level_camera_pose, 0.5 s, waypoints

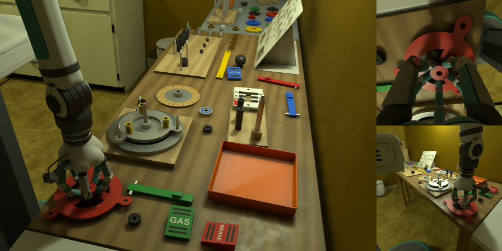R -228 581 576, 0 100 1, -26 -1 97, 32, tips 0 -24 146, 24 -8 146, 14 19 146, -15 20 146, -23 -7 146. Camera 613, 1 56 83, 100 -2 0
R443645394500600501474499597032t500500500i500500500m500500500r500500500l500500500

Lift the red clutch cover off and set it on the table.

R443648394500600500474500597017t500510495i484508491m489486491r513487491l518504490
